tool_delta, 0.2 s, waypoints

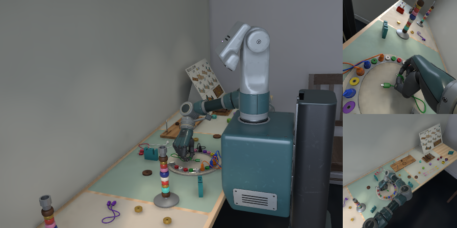R 37 674 1364, 14 99 -8, -53 0 -85, 2, tips 18 34 107, 19 56 107, 7 46 62, -10 44 55, -22 42 50. Base. Camera 699, -2 32 95, 100 6 0

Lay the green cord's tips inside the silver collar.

R520500515500502500498t500510496i503489492m500500500r500500500l500500500 B500500500
